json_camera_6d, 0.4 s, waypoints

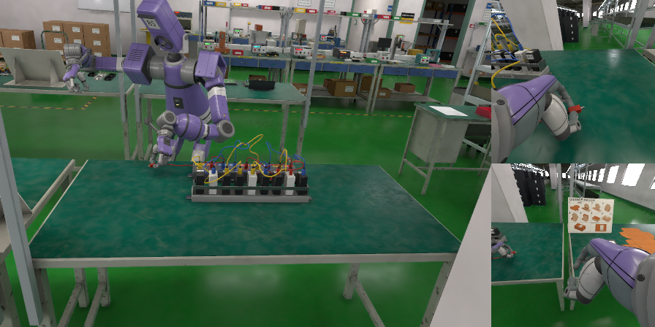R -736 -319 1645, 41 87 27, -25 39 -89, 9, tips 18 30 106, 18 64 108, 7 43 74, -10 40 66. L -385 17 1515, -44 89 9, -55 -35 75, 2, tips 18 -34 106, 19 -57 108, 7 -45 62, -10 -43 56. Base. Camera 692, 7 -91 -40
{"right": {"position": [-0.736, -0.319, 1.645], "rotation": [0.877, -0.298, -0.378, -0.250, 0.390, -0.886], "gripper": 0.009, "thumb": [0.018, 0.030, 0.106], "index": [0.018, 0.064, 0.108], "middle": [0.007, 0.043, 0.074], "ring": [-0.010, 0.040, 0.066]}, "left": {"position": [-0.385, 0.017, 1.515], "rotation": [-0.705, -0.284, -0.650, -0.553, -0.353, 0.755], "gripper": 0.002, "thumb": [0.018, -0.034, 0.106], "index": [0.019, -0.057, 0.108], "middle": [0.007, -0.045, 0.062], "ring": [-0.010, -0.043, 0.056]}, "base": [0.000, 0.000, 0.000]}

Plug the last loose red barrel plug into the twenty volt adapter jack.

{"right": {"position": [-0.736, -0.319, 1.645], "rotation": [0.877, -0.298, -0.378, -0.250, 0.390, -0.886], "gripper": 0.009, "thumb": [0.018, 0.030, 0.106], "index": [0.018, 0.064, 0.108], "middle": [0.007, 0.044, 0.073], "ring": [-0.010, 0.041, 0.065]}, "left": {"position": [-0.360, -0.046, 1.490], "rotation": [-0.855, -0.279, -0.436, -0.360, -0.284, 0.889], "gripper": 0.000, "thumb": [0.018, -0.042, 0.102], "index": [0.021, -0.048, 0.103], "middle": [0.007, -0.045, 0.062], "ring": [-0.010, -0.044, 0.055]}, "base": [0.000, 0.000, 0.000]}
